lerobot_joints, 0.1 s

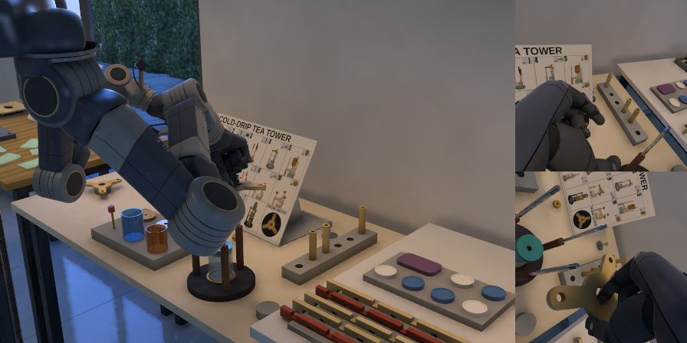R joints 41 55 -90 125 33 -82 9, 399 -55 293, 28 -24 -93, 52 85 -7, 6, tips 15 31 124, 16 60 125, 6 45 62, -10 43 56, -22 41 51. L joints -52 -3 99 123 60 -96 9, 382 242 323, 20 -74 -64, -97 -26 0, 26, tips 15 -19 124, 15 -75 125, 6 -43 74, -10 -40 66, -22 -39 59. Torso joints 663. Base. Camera 52 -1211 772, 31 89 -35, 94 -33 -2
{"right_j1.pos": 41.2, "right_j2.pos": 55.3, "right_j3.pos": -89.8, "right_j4.pos": 124.6, "right_j5.pos": 32.8, "right_j6.pos": -81.6, "right_j7.pos": 9.0, "right_grip.pos": 6, "right_thumb_x.pos": 15.4, "right_thumb_y.pos": 31.4, "right_thumb_z.pos": 123.8, "right_index_x.pos": 15.6, "right_index_y.pos": 59.5, "right_index_z.pos": 125.1, "right_middle_x.pos": 6.1, "right_middle_y.pos": 45.3, "right_middle_z.pos": 62.2, "right_ring_x.pos": -9.9, "right_ring_y.pos": 43.3, "right_ring_z.pos": 56.3, "right_little_x.pos": -21.7, "right_little_y.pos": 41.4, "right_little_z.pos": 51.1, "left_j1.pos": -52.3, "left_j2.pos": -2.7, "left_j3.pos": 99.0, "left_j4.pos": 123.4, "left_j5.pos": 59.7, "left_j6.pos": -96.1, "left_j7.pos": 9.3, "left_grip.pos": 27, "left_thumb_x.pos": 14.7, "left_thumb_y.pos": -18.5, "left_thumb_z.pos": 124.4, "left_index_x.pos": 15.1, "left_index_y.pos": -74.9, "left_index_z.pos": 125.4, "left_middle_x.pos": 6.3, "left_middle_y.pos": -43.3, "left_middle_z.pos": 74.4, "left_ring_x.pos": -9.9, "left_ring_y.pos": -40.0, "left_ring_z.pos": 65.9, "left_little_x.pos": -21.7, "left_little_y.pos": -39.0, "left_little_z.pos": 59.1, "t1.pos": 662.5, "forward.pos": 0.0, "left.pos": 0.0, "turn_left.pos": 0.0}

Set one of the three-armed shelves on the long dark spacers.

{"right_j1.pos": 30.1, "right_j2.pos": 54.7, "right_j3.pos": -84.4, "right_j4.pos": 123.5, "right_j5.pos": 29.0, "right_j6.pos": -90.4, "right_j7.pos": 22.3, "right_grip.pos": 0, "right_thumb_x.pos": 18.2, "right_thumb_y.pos": 50.5, "right_thumb_z.pos": 117.7, "right_index_x.pos": 18.6, "right_index_y.pos": 41.9, "right_index_z.pos": 118.8, "right_middle_x.pos": 6.0, "right_middle_y.pos": 45.3, "right_middle_z.pos": 62.1, "right_ring_x.pos": -10.1, "right_ring_y.pos": 43.5, "right_ring_z.pos": 56.2, "right_little_x.pos": -21.3, "right_little_y.pos": 41.3, "right_little_z.pos": 51.1, "left_j1.pos": -52.6, "left_j2.pos": -3.3, "left_j3.pos": 99.0, "left_j4.pos": 123.4, "left_j5.pos": 60.1, "left_j6.pos": -95.8, "left_j7.pos": 9.7, "left_grip.pos": 26, "left_thumb_x.pos": 14.8, "left_thumb_y.pos": -18.6, "left_thumb_z.pos": 124.4, "left_index_x.pos": 14.8, "left_index_y.pos": -74.5, "left_index_z.pos": 125.4, "left_middle_x.pos": 6.3, "left_middle_y.pos": -43.4, "left_middle_z.pos": 74.6, "left_ring_x.pos": -9.9, "left_ring_y.pos": -40.0, "left_ring_z.pos": 65.5, "left_little_x.pos": -21.5, "left_little_y.pos": -39.0, "left_little_z.pos": 59.1, "t1.pos": 661.8, "forward.pos": 0.0, "left.pos": 0.1, "turn_left.pos": 0.0}
